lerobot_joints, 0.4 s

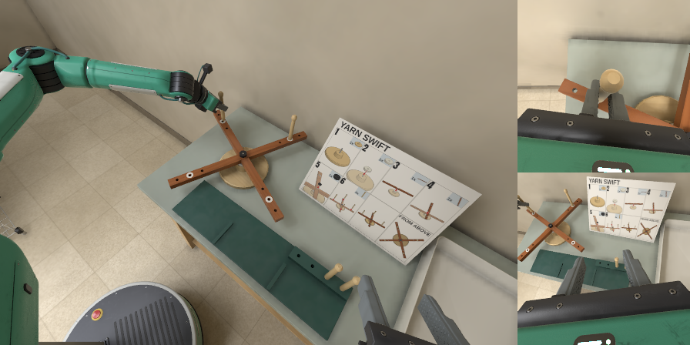R joints 70 36 -20 103 -104 99 3, 637 -227 493, 54 54 -64, 71 -70 0, 56. L joints 84 70 -95 92 -126 48 53, 710 532 162, 66 17 -74, 25 -97 0, 14. Torso joints 606. Base. Camera 477 -186 779, 29 50 -82, 89 -46 4
{"right_j1.pos": 70.1, "right_j2.pos": 36.3, "right_j3.pos": -20.0, "right_j4.pos": 103.4, "right_j5.pos": -104.0, "right_j6.pos": 98.7, "right_j7.pos": 3.1, "right_grip.pos": 50, "left_j1.pos": 83.9, "left_j2.pos": 69.6, "left_j3.pos": -95.0, "left_j4.pos": 92.0, "left_j5.pos": -126.1, "left_j6.pos": 48.2, "left_j7.pos": 53.3, "left_grip.pos": 12, "t1.pos": 605.9, "forward.pos": 0.0, "left.pos": 0.0, "turn_left.pos": 0.0}

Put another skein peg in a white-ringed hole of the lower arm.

{"right_j1.pos": 70.1, "right_j2.pos": 36.2, "right_j3.pos": -20.0, "right_j4.pos": 103.4, "right_j5.pos": -104.0, "right_j6.pos": 98.7, "right_j7.pos": 3.1, "right_grip.pos": 51, "left_j1.pos": 82.2, "left_j2.pos": 69.7, "left_j3.pos": -95.0, "left_j4.pos": 91.0, "left_j5.pos": -126.9, "left_j6.pos": 46.3, "left_j7.pos": 53.5, "left_grip.pos": 0, "t1.pos": 605.8, "forward.pos": 0.0, "left.pos": -0.1, "turn_left.pos": 0.0}
